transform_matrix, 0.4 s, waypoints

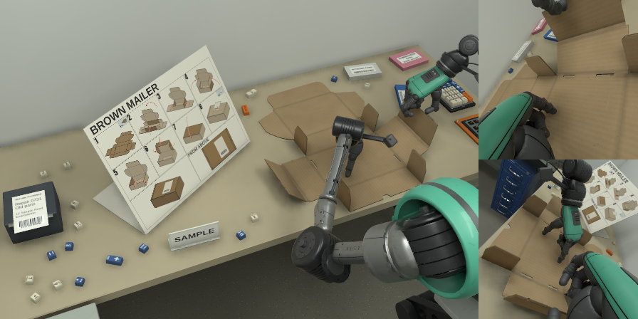R 520 -176 112, -1 0 -100, 19 98 0, 21, tips 17 21 107, 17 69 108, 6 44 73, -10 40 64, -21 39 58. L 534 7 14, 0 0 -100, -71 71 0, 64, tips 15 7 124, 15 -101 125, 6 -43 74, -10 -40 66, -21 -39 60. Base. Camera -314 752 1089, 64 -31 -70, -43 -90 0
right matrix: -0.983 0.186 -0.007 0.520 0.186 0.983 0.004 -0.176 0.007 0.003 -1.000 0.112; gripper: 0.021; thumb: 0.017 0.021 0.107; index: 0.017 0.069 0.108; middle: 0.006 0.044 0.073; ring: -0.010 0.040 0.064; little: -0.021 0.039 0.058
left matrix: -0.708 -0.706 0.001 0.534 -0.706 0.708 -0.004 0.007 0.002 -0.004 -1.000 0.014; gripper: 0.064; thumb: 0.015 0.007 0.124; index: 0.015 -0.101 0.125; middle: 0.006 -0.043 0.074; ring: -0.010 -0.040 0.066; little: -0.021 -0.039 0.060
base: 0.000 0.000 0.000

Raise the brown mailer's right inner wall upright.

right matrix: -0.982 0.186 -0.009 0.525 0.186 0.983 0.004 -0.176 0.009 0.002 -1.000 0.109; thumb: 0.017 0.020 0.107; middle: 0.006 0.043 0.074; ring: -0.010 0.040 0.066; little: -0.021 0.039 0.060
left matrix: -0.706 -0.708 0.002 0.533 -0.708 0.706 -0.012 0.009 0.006 -0.010 -1.000 -0.004; gripper: 0.049; thumb: 0.019 -0.010 0.127; index: 0.016 -0.095 0.127; middle: 0.006 -0.044 0.074
